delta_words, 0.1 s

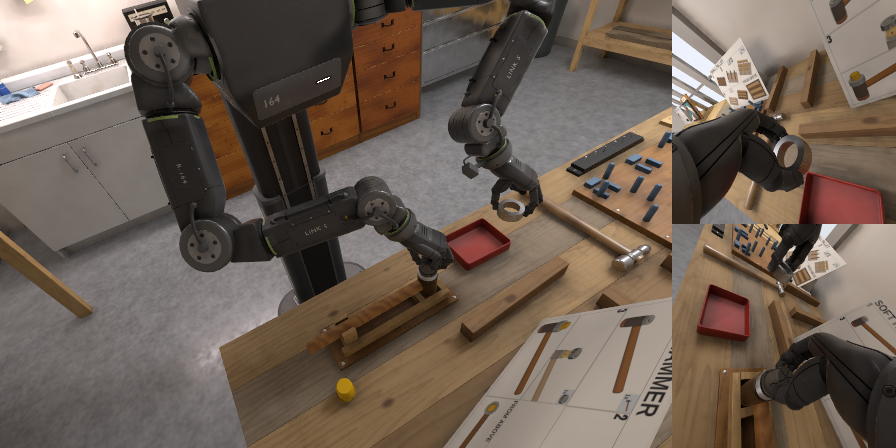R 104 570 443, 0 100 0, 98 0 -19, 22, tips 14 23 104, 20 57 105, 4 59 105, -8 34 52, -17 33 47. L 287 521 523, 0 100 0, -93 0 36, 41, tips 12 -11 104, 20 -65 105, 5 -64 106, -9 -36 47, -18 -35 43. Base. Camera 688, -10 70 71, 99 15 0

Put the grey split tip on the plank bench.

R left 3 up 22 away 3 tipaway 0 close 15t503530487i498484495m500482493r500500498l500500498 L right 0 tipaway 0 close 15t501479496i499510498m500510497r500500500l500500500 B500500500
